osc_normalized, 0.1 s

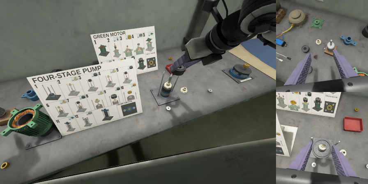R 454 -239 260, 51 8 -86, 16 -99 0, 57. L 358 611 330, 44 37 -82, 65 -76 0, 63. Base. Camera 144 -12 529, 60 -10 -79, -16 -99 0

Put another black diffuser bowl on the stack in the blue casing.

[0.044, -0.004, -0.014, 0.010, -0.015, 0.012, 0.27, 0.000, 0.000, 0.000, 0.000, 0.000, 0.000, 0.01, 0.000, 0.000, 0.000]
